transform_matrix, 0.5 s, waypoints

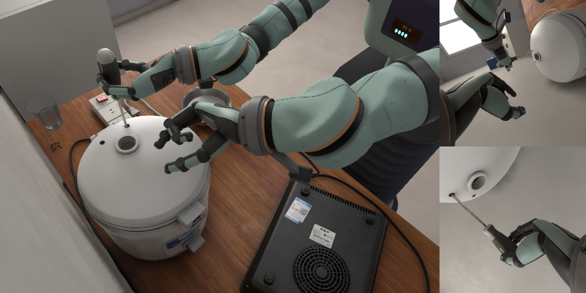R 687 -268 391, 39 -92 -6, 92 39 -5, 23, tips 12 21 104, 19 57 105, 6 56 105. L 722 -46 428, 85 -25 -47, 28 96 0, 15, tips 13 -20 104, 13 -59 105, 5 -37 62. Camera 834 185 778, -39 -45 -80, -76 65 1
right matrix: -0.073 0.918 0.389 0.687 0.039 0.392 -0.919 -0.268 -0.997 -0.052 -0.064 0.391; gripper: 0.023; thumb: 0.012 0.021 0.104; index: 0.019 0.057 0.105; middle: 0.006 0.056 0.105
left matrix: -0.449 0.282 0.848 0.722 0.131 0.959 -0.250 -0.046 -0.884 -0.001 -0.467 0.428; gripper: 0.015; thumb: 0.013 -0.020 0.104; index: 0.013 -0.059 0.105; middle: 0.005 -0.037 0.062

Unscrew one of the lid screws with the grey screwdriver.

right matrix: -0.086 0.710 0.698 0.686 0.010 0.702 -0.712 -0.270 -0.996 -0.055 -0.068 0.388; gripper: 0.008; thumb: 0.016 0.039 0.098; index: 0.019 0.047 0.102; middle: 0.005 0.049 0.103
left matrix: -0.450 0.282 0.848 0.723 0.132 0.959 -0.249 -0.046 -0.883 0.000 -0.469 0.427; index: 0.012 -0.059 0.105; middle: 0.005 -0.037 0.063
